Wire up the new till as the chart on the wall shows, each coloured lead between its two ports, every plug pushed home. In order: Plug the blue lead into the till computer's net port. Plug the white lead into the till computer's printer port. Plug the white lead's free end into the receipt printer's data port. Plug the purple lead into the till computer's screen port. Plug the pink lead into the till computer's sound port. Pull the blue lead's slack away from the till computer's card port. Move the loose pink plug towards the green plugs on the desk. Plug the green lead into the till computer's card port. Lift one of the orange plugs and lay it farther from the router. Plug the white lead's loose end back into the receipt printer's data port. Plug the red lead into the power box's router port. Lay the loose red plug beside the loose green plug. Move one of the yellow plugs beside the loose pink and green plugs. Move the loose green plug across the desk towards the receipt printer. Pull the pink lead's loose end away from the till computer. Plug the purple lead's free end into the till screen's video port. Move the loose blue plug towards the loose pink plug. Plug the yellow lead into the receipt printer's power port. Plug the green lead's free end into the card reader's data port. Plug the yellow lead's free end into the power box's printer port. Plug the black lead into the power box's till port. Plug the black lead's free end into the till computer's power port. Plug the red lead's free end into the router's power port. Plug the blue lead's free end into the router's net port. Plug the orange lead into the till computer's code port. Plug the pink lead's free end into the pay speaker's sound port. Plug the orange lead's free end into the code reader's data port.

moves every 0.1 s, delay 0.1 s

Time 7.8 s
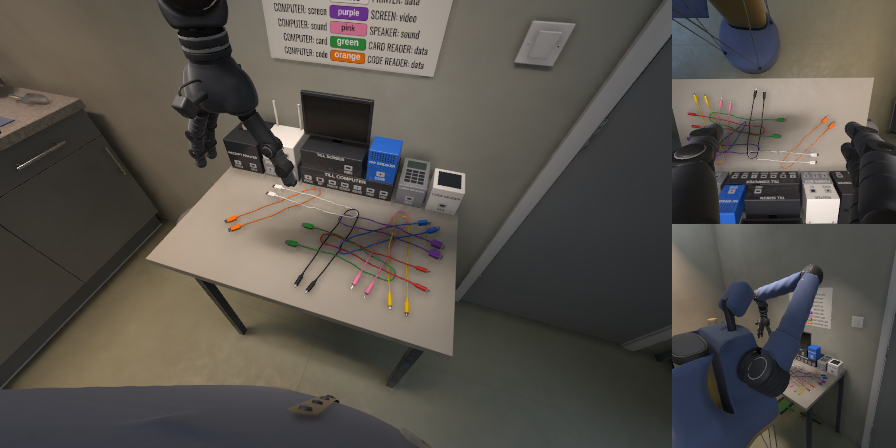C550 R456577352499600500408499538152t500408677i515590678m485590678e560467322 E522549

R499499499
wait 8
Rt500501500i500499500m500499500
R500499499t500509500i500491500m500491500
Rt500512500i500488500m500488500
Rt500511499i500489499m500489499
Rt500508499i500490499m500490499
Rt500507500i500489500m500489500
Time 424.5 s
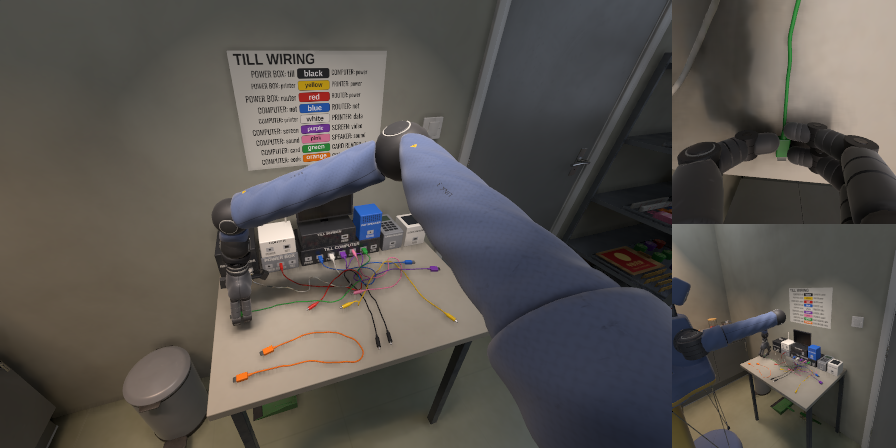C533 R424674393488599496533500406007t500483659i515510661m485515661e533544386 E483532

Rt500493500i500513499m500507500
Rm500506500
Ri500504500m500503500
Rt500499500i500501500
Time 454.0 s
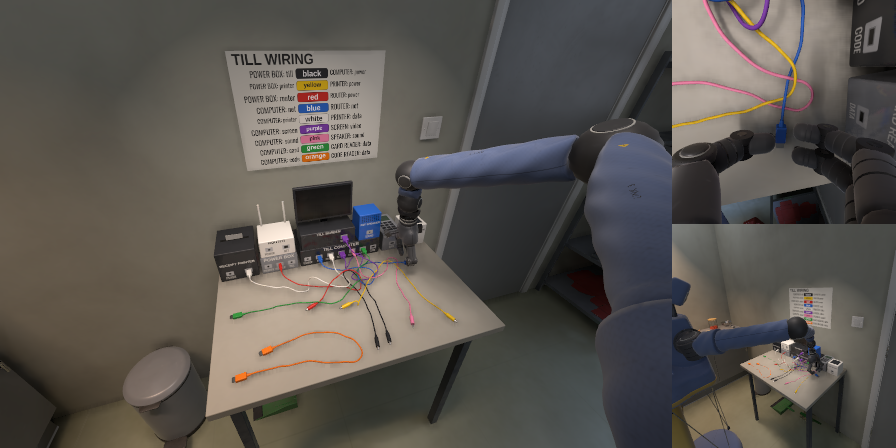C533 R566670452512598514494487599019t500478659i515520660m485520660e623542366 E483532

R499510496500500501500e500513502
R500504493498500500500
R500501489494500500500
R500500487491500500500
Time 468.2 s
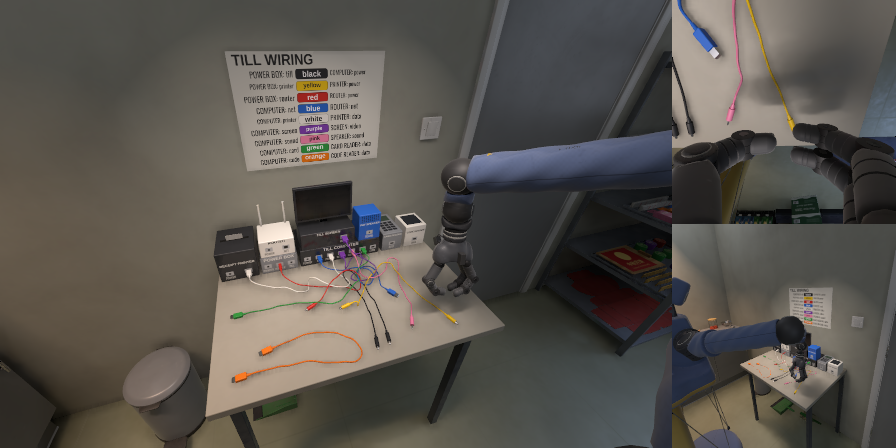C533 R583653392506598480595501530017t500480659i515519660m485519660e651529340 E483532

R508496493500481499500
R504497495499490500500
hold
hold
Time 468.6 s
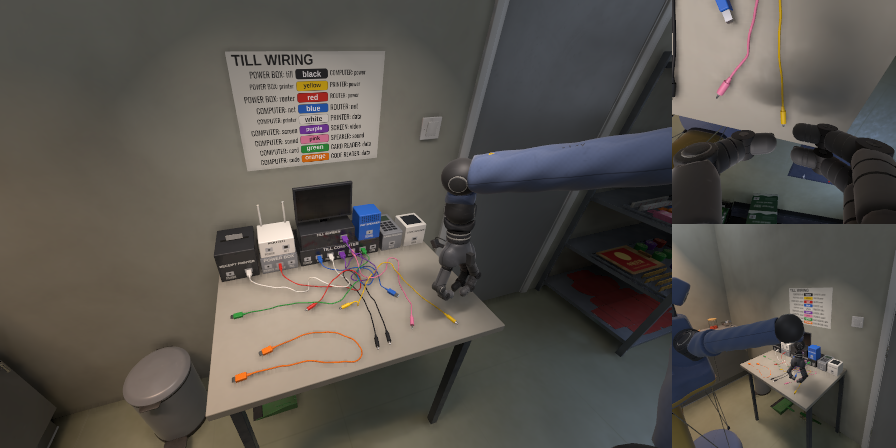C533 R585652390509598481588501548017t500480659i515519660m485519660e651528339 E483532

hold
hold
hold
R499505498502499500500
R499514498503498501500
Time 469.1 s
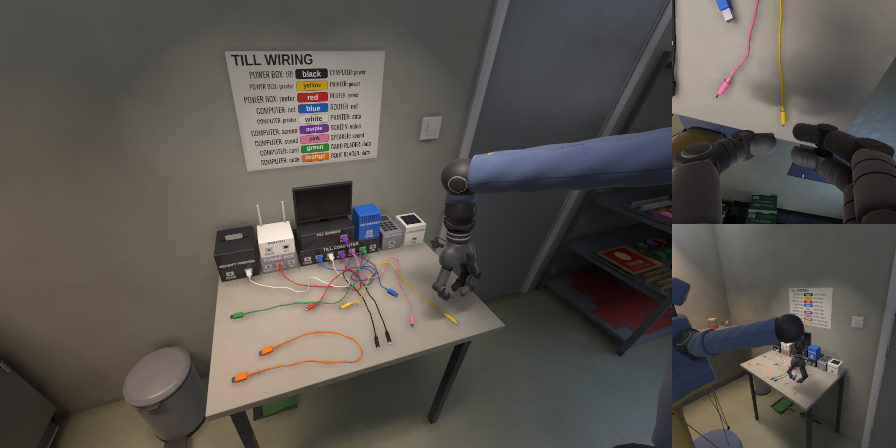C533 R585653390510598481588500548017t500480659i515519660m485519660e651528339 E483532

R500526496504496502500
R499534496505495502500
R499535495505495502500e510526496
R499530496504496502500e511527495
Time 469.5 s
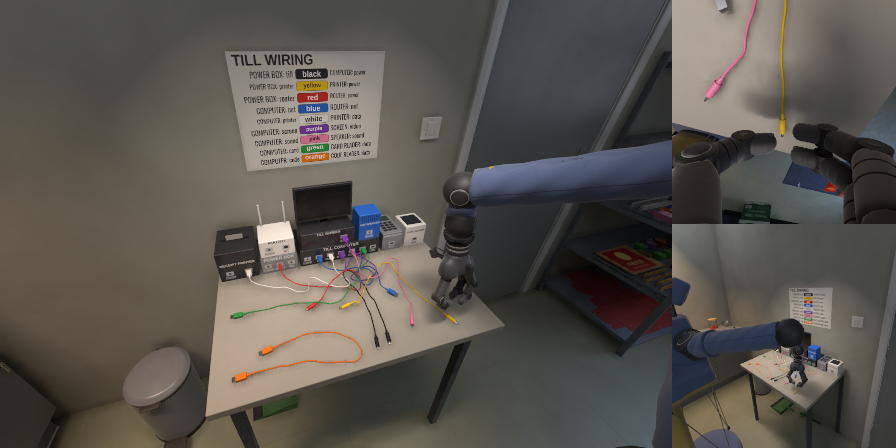C533 R585665390509599487585499553017t500480659i515519660m485519660e654535339 E483532

R499523497503498502500e508520496
R499516499e504515499
R499509499e502514500
R500505498e505512497
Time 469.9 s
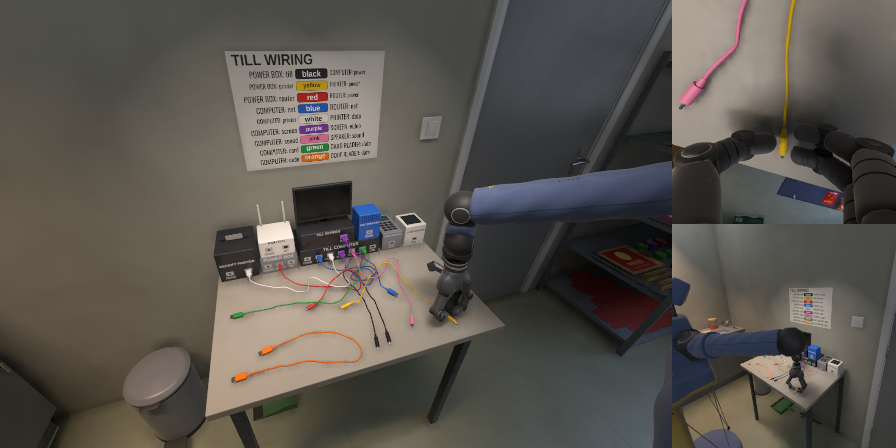C533 R585675389507599490584499555017t500480659i515519660m485519660e655542338 E483532

Re504508497
hold
hold
Rt500504500i500496500m500496500
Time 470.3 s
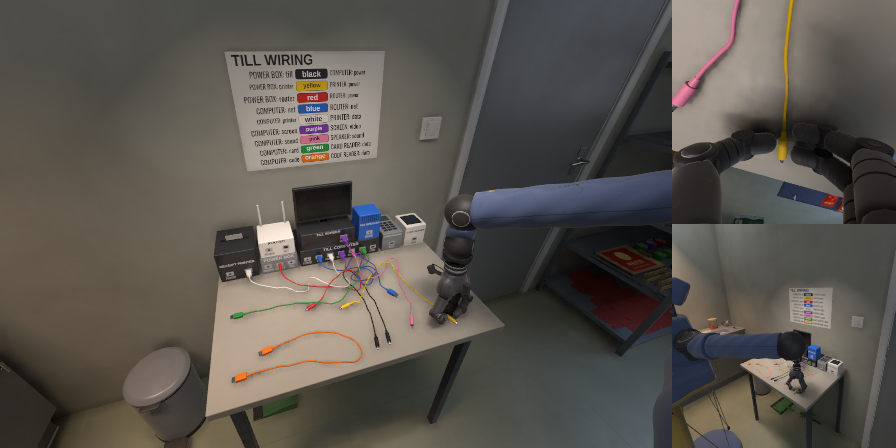C533 R585675389507599491584499555017t500480659i515519660m485519660e656544338 E483532

R499499499t500505500i500495500m500495500
Rt500505500i500495500m500495500
Rt500504500i500495500m500495500
Rt500503500i500495500m500495500
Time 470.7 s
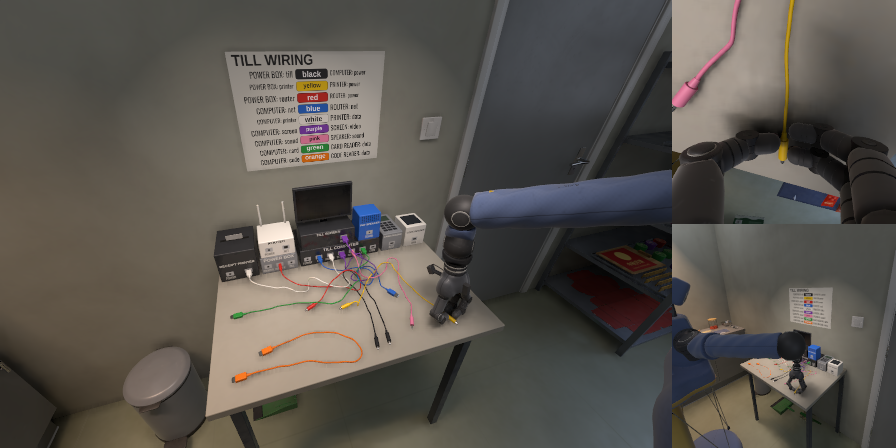C533 R585676389507599491584499555006t500485659i515514660m485514660e656544338 E483532

Rt500500501i500495500m500495500
Rt500498500i500495500m500500499
Ri500494499m500501499
R499499499i500494499
